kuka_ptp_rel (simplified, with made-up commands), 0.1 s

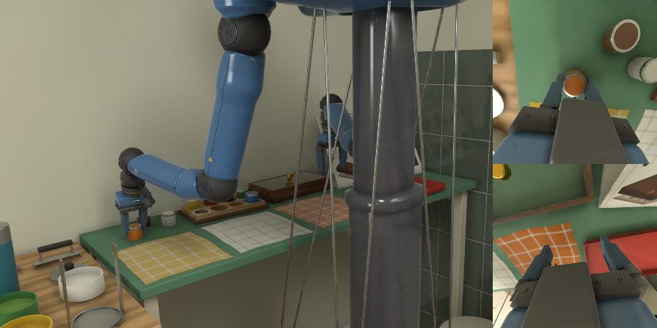R joints 23 14 102 0 -115 -23, 472 -384 110, 1 0 -100, 0 -100 0, 94. L joints 18 11 90 5 -87 -20, 542 348 35, 25 -1 -97, -4 -100 0, 43. Torso joints 770. Base. Camera -848 817 537, 82 -52 -22, -54 -84 -6

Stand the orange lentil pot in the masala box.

L: PTP_REL {A1 -0.03, A2 0.19, A3 1.66, A4 -0.02, A5 -1.83, A6 0.19}
L: GRIP(38.4)
